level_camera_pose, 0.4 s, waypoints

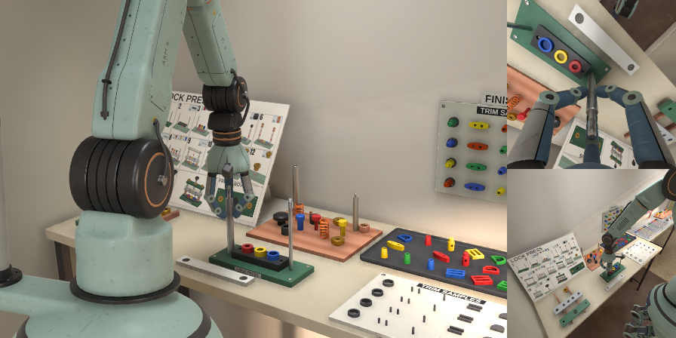R -65 499 1304, 0 100 -1, -88 0 47, 15, tips 0 -15 145, 14 7 145, -13 9 145. Base. Camera 610, -1 30 95, 100 3 0
R484625576500600499412500547015t500500500i500500500m500500500 B500500500

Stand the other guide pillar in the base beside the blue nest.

R486606579500600500412500547016m499500500
